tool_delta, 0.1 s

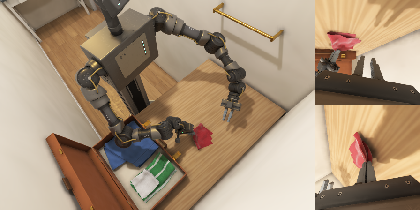R 80 1092 378, 56 83 -6, -82 56 9, 2. L 291 1027 437, -34 52 -78, 83 -23 -52, 19. Base. Camera 1927, -12 87 48, 99 14 0

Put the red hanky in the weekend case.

R500475485498501500498 L500500500500500500500 B500500500
